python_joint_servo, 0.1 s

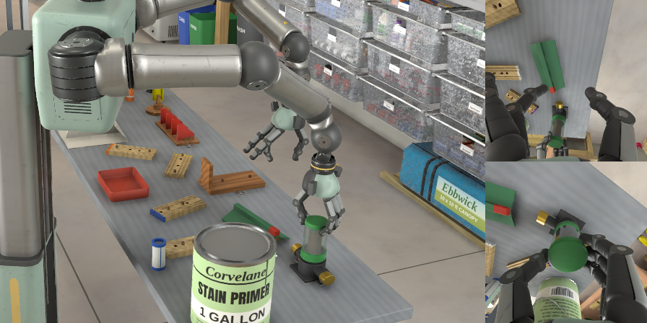R joints 95 -8 -135 59 -51 26 -163, 609 10 1008, 0 -1 -100, 85 -53 0, 52, tips 0 -33 144, 23 29 146, 0 37 147, -23 28 146. L joints 105 40 -125 96 -65 13 -14, 536 267 1076, -7 -2 -100, 93 37 -7, 60, tips 0 40 145, 23 -103 129, 0 -38 147, -23 -103 129. Torso joints 935. Base. Camera 347 -1633 1901, 4 91 -41, 100 -1 6
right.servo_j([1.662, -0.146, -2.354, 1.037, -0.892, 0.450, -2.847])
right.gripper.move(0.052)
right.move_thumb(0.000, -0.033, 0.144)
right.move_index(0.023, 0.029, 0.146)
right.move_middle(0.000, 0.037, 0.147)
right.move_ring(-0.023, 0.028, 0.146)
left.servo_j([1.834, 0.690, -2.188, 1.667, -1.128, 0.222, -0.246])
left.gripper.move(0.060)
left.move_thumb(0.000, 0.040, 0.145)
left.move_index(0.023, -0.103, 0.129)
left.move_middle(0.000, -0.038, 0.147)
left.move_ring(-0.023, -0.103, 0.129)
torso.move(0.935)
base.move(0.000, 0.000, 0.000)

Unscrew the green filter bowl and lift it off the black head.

right.servo_j([1.665, -0.142, -2.349, 1.034, -0.890, 0.460, -2.850])
right.gripper.move(0.037)
right.move_thumb(0.000, -0.001, 0.132)
right.move_index(0.023, 0.014, 0.143)
right.move_middle(0.000, 0.009, 0.140)
right.move_ring(-0.023, 0.014, 0.142)
left.servo_j([1.833, 0.691, -2.188, 1.668, -1.127, 0.220, -0.246])
